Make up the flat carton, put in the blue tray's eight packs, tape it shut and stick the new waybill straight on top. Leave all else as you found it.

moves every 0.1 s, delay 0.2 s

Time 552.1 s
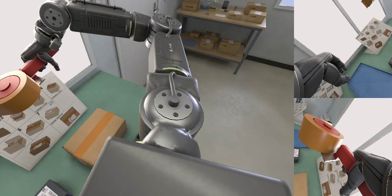C549 R410574345490600498403490477013t491502601i519529572m504526568r493522566l483527562e509549360 L370597203479596521569529433014t513474604i518448605m503447605r489447602l477445592e435547116 E425549

R493520511494530495500
R491530515493543494500
R492537517493549496500
R496543518495551499500
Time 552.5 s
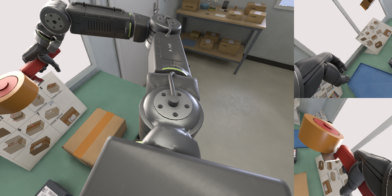C549 R409577347492600496401492490011t491503601i519529572m504526568r493522566l483527562e508549360 L370597203479596521569530433014t513474604i518448605m503447605r489447602l477445592e435547116 E425549

R502548518497551503500
R510553518499550507500
R518557520501548510500
R527561523502543512500
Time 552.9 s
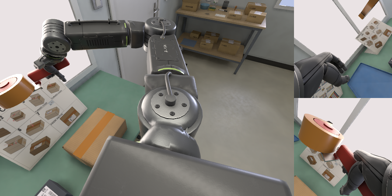C549 R407590352494600494409497542011t492504601i519529572m504526568r493522565l483527562e506551360 L370597203479596521569529433014t513474604i518448605m503447605r489447602l477445592e436547116 E425549

R534563526504539513500
R540563529504534512500
R544561531504530511500
R547558534503526509500
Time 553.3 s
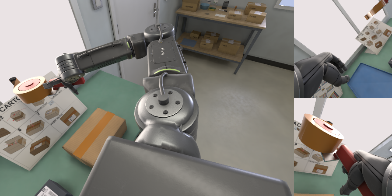C549 R413609360483598501441489580011t492503601i519529572m504526568r493522566l483527562e507555360 L370597203479596521569529433014t513474604i518448605m503447605r489447602l477445592e436547116 E425549

R549556536502523507500
R552554538501520504500
R553551540500519502500
R554548541500518500500
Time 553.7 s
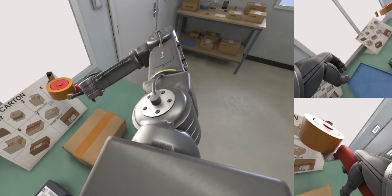C549 R426629370475596511469481593012t491502601i519529572m504526568r493522566l483527562e511558359 L370597203479596521569529433014t513474604i518448605m503447605r489447602l477445592e435547116 E425549

R555546541500517499500
R557544541500516497500
R558541541500515496500
R559538542500515495500e496507500
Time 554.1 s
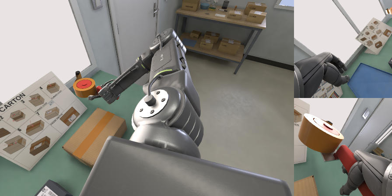C549 R443646384478596516489481598011t491503601i519529572m504526568r493522566l483527562e514560359 L370597203479596521569529433014t513474604i518448605m503447605r489447602l477445592e435547116 E425549

R560536542501514494500
R560534541501513494500
R558533538502512493500
R551533532502510494500
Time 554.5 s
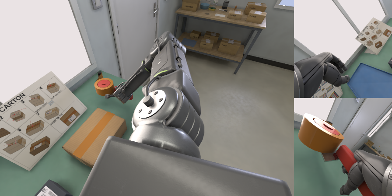C549 R461659397486597518504483598011t491504601i519529572m504525568r493522565l483527562e513562358 L370597203479596521569529433014t513474604i518448605m503447605r489447602l477445592e435547116 E425549

R542533526502508495500
R529534517501506497500
R517534510501504498500
R509532504
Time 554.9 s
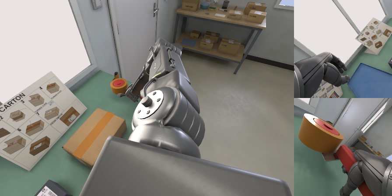C549 R478671408496598520513481597012t491502601i519529572m504526568r493522566l483527562e510568357 L370597203479596521569529433014t513474604i518448605m503447605r489447602l477445592e435547116 E425549

R504529501
R501525499
R500520498
R500512497
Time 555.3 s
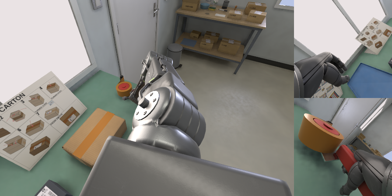C549 R483682411499598520516481597011t491503601i519529572m504525568r493522566l483527562e504577355 L370597203479596521569529433014t513474604i518448605m503447605r489447602l477445592e435547116 E425549

hold
Rl504500496
hold
Rl503500495
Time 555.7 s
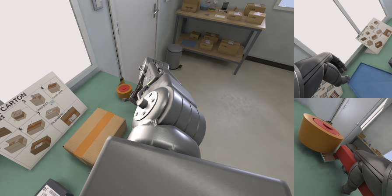C548 R483685413500598519517482597007t490507601i519528572m504525568r493522565l483527562e502581356 L370597203479595521569530434014t513474604i518448605m503447605r489447602l477445592e435547118 E425549

hold
R502511500503503502500t499502500i500498496m500500496r500500497l502500498
R502510499501510503500t500499500i500499500m500499500r500499500l501500500
R502508497498517503500i500501500m500501500r500501500l500500501
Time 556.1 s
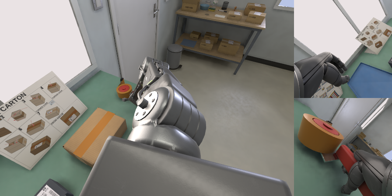C548 R483685412500598518517483597007t490507600i519528572m504525568r493522565l483528561e502581355 L370597203479596521569530434014t513474604i518448605m503447605r489447602l477445592e435547118 E425549

R501506496495521503500t499497500m500502500r500502500l500500501e489504498
R499504494494523503500t499495500i500501499m500502500r500502501l499501501e489502498
R498502493493524504500t501492501i500502502m500503502r499503503l499501501e489501498
R498500492492524503500t509486503i498521524m500516520r498516520l497516522
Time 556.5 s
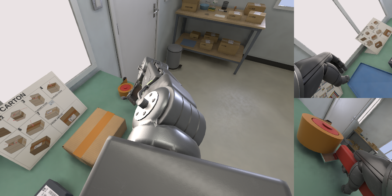C549 R483685411502599514531486594005t490510600i519530574m504526570r493523568l481529563e501581355 L370597203479596521569530434014t513474604i518448605m503447605r489447602l477445592e435547117 E425549

R499498492492523503500t519485504i498536530m499541532r497541531l495535528
R499497493493519502500t521487503i499548524m499549527r497555527l493545522
R500497495495513502500t524492501i502538508m499537515r498540514
R500498497496508501500t513499500i501512501m500514503r500519502l500514499
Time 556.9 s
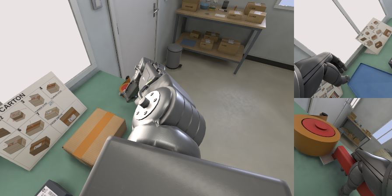C549 R483686408501600504557496582045t500495603i516555601m504551598r490548595l478552590e498581353 L370597203479596521569529433014t513474604i518448605m503447605r489447602l477445592e435547116 E425549

Rt503505501i501496500m500500501r501500500l502502500
R501499499t497507500m500496500r501496500
Rt496507500
Rt498506500m500499500r500498500l501500500
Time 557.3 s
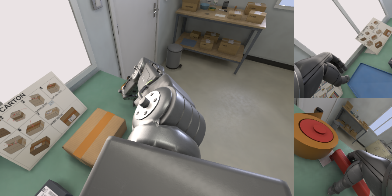C549 R483685407500600500564500577070t517493604i518577605m504575605r489577602l476575591e497582353 L370597203479596521569530433014t513474604i518448605m503447605r489447602l477445592e435547116 E425549

Rt499505500
R501498499t500505500
R501496499t500505500
R501487499
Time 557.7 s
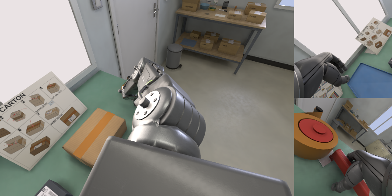C549 R483685407500600500564500577059t513501604i518573605m503573605r490573602l477575592e497582353 L370597203479596521569529433014t513474604i518448605m503447605r489447602l477445592e435547116 E425549

R501473499
R501458499
R501447499
R501451499
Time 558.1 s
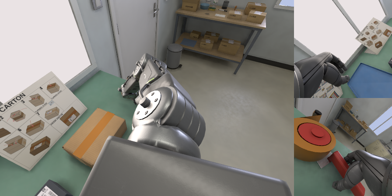C549 R483681407500600500564500577055t513505604i518573605m503573605r490573602l477575592e499579355 L370597203479596521569529433014t513474604i518448605m503447605r489447602l477445592e435547116 E425549

R500466499
hold
hold
hold
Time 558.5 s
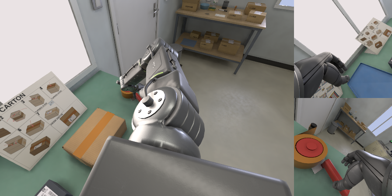C549 R483667407500600500564500577055t513506604i518573605m503573605r490573602l477575592e507567358 L370597203479596521569530433014t513474604i518448605m503447605r489447602l477445592e435547116 E425549

R501499500
hold
hold
R502499498
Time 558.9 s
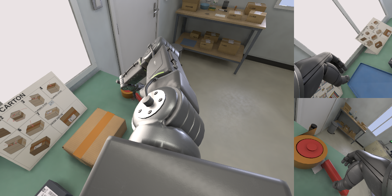C549 R483666407500600500564500577055t513506604i518573605m503573605r490573602l477575592e508566358 L370597203479596521569529433014t513474604i518448605m503447605r489447602l477445592e435547116 E425549

R502498498
hold
hold
hold
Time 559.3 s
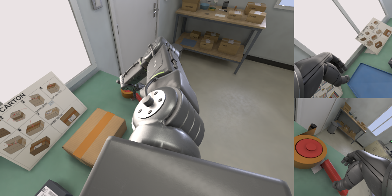C549 R483666407500600500564500577055t513506604i518573605m503573605r490573602l477575592e509566358 L370597203479596521569529433014t513474604i518448605m503447605r489447602l477445592e435547116 E425549

hold
Rt500496500i500505499m500502500
Rt500485499i500517496m500512499r500506499l500502499
Rt500473493i500526492m500525494r500517497l499510495
Rt499470487i500531486m500532488r500528491l499519490
Rt498477487i500522488r500528489l498525483
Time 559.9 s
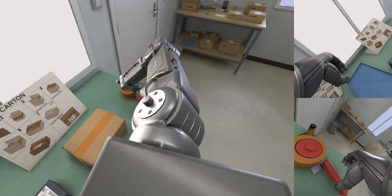C549 R483666407500600500564500577071t513497604i518583603m503580605r490576602l477575592e509566358 L370597203479596521569529433014t513474604i518448605m503447605r489447602l477445592e435547116 E425549

Rt500488491m500514492r500519491l498522482
Rm500507495r500512493
Rt501498497r500506496
R501500499t500501500i500497502m500497502r500497502l501496503
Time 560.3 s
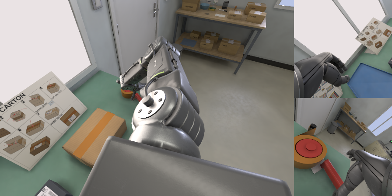C549 R483666407500600500564500577080t512470591i518609590m503608593r490607591l476599576e509566358 L370597203479596521569529433014t513474604i518448605m503447605r489447602l477445592e435547116 E425549

R503502499500504500500t500507505i500491507m500490508r500490508l501490509
R505505498500507500500t500511508i500487509m500488509r500487509l501489510
R507508498500511500500t500511508i500488509m500488509r500488508l500490508
R507509498501512500500i500488508m500487507r500487507l500490506
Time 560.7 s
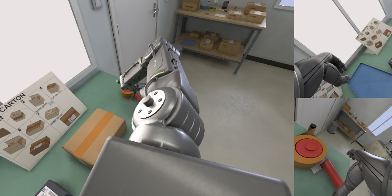C549 R484666407500600500565500576080t512473593i518605594m503604596r490604594l477594581e508566358 L370597203479596521569530433014t513474604i518448605m503447605r489447602l477445592e435547116 E425549

R507510498501513500500t500505503i500488506m500487505r500488505l500490506
R507509497500513500500t500505503i500485505m500487503r500488502
R506506498t500506503i500487502m500489501r500489501l500493503
R504503498500505500500t500508503i500491500m500489500r500488500l500494502
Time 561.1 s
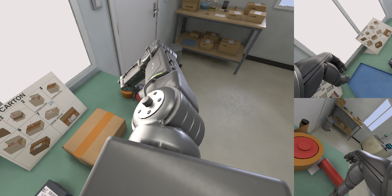C549 R485669406500600500573500568080t512482599i518592603m503591604r490590602l476583588e506569358 L370597203479596521569529433014t513474604i518448605m503447605r489447602l477445592e435547116 E425549

Rt500510503i500490500m500488500r500488500l500495501
Rt500511502i500490500m500488500r500490500l500495500
Rt500510501i500494500m500495500r500495500l500498499
Rt500513500i500495500m500496500r500497500
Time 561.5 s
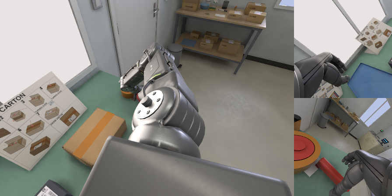C549 R487671406500600500579500562073t512491603i518577605m503577605r490575602l477573592e505570357 L370597203479596521569529433014t513474604i518448605m503447605r489447602l477445592e435547116 E425549

Rt500512500
Rt501509501i500493500m500496500
Rt501522498i499487499m500493499
R501502500t500502500i500499500m500499500
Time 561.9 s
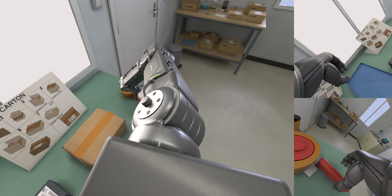C549 R487671406500600500579500562051t512505604i518569605m503569605r490570602l477570592e505570357 L370597203479596521569529433014t513474604i518448605m503447605r489447602l477445592e435547116 E425549

R500513500i500505500m500502500
R500525500
R499531499
R500531499e478527490
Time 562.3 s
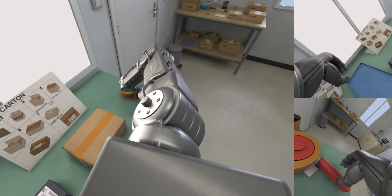C549 R487672406500600500579500562038t513514604i518565605m503566605r490569602l477571591e504571357 L370597203479596521569530433014t513474604i518448605m503447605r489447602l477445592e435547116 E425549

R500527499
R500523499
R500516499
hold
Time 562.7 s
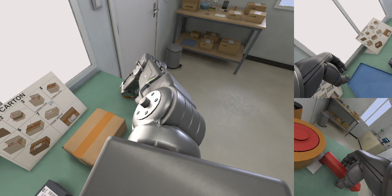C549 R487682406500600500579500562045t512510605i518568605m503568605r490569602l477571591e498579354 L370597203479596521569529433014t513474604i518448605m503447605r489447602l477445592e435547116 E425549

R501503499
hold
hold
Rt500503500i500497500m500498500r500497500l500496500
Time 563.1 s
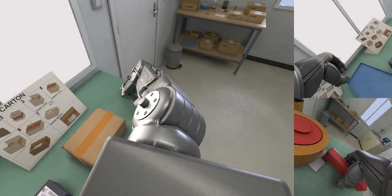C549 R486685406500600500579500562045t512510604i518568605m504568605r490569602l477571591e496583352 L370597203479596521569530433014t513474604i518448605m503447605r489447602l477445592e435547116 E425549

Rt500505500i500495500m500495500r500495500l500494500
Rl500494500
Rt500505500i500495500m500495500r500495500l500494500
Rt500505500i500495500m500496500r500495500l500494500
Ri500495500m500496500r500495500l500494500
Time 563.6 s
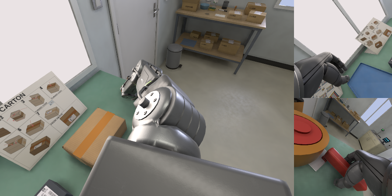C549 R486685406500600500579500562041t513512605i518565605m504565605r490565602l477565591e496583353 L370597203479596521569530433014t513474604i518448605m503447605r489447602l477445592e435547117 E425549

Rt500505500i500495500m500496500r500495500l500495500
Rt500506500i500495500m500496500r500495500l500495500
Ri500495500m500496500r500495500l500495500
Rt500507499i500495500m500496500r500495500l500495500
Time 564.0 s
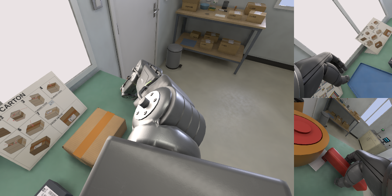C549 R486685406500600500579500562034t513514605i518561605m504560605r490560602l477558591e496583353 L370597203479596521569530433014t513474604i518448605m503447605r489447602l477445592e435547117 E425549

Ri500495500m500496500r500495500l500495500
Rt500507499i500495500m500496500r500495500l500495500
Rt500505500i500495500m500496500r500495500l500495500
Ri500494500m500496500r500495500l500495500
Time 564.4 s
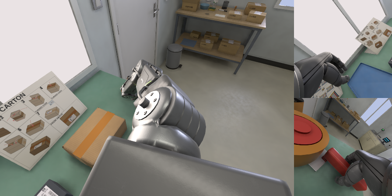C549 R486685407500600500579500562024t513519604i518555605m504555605r490553602l477552591e496583353 L370597203479596521569530433014t513474604i518448605m503447605r489447602l477445592e435547117 E425549

Rt500499500i500494499m500496500r500495500l500495500
Ri500493499m500496500r500500499l501500500
Ri500493499m500495500
Ri500499500m500495500
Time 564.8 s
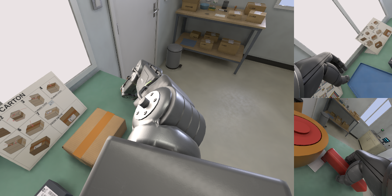C549 R486685407500600501579500562017t513521605i518551606m504550605r490549603l476547592e495583353 L370597203479596521569530433014t513474604i518448605m503447605r489447602l477445592e435547117 E425549

Rm500495500l500501500
Rt500504500i500497499m500499500r500501500
Rt501518496i499489496m500497498r500499500
Rt503532488i499482492m500494496r500498499l500499500
